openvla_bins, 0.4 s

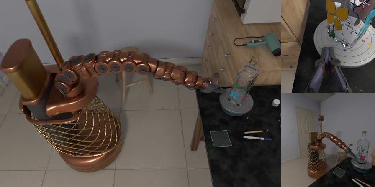R 471 -13 1265, 91 29 31, -3 78 -63, 0. Camera 1087, -7 -63 -78

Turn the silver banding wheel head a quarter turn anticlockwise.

117 151 111 128 128 128 0
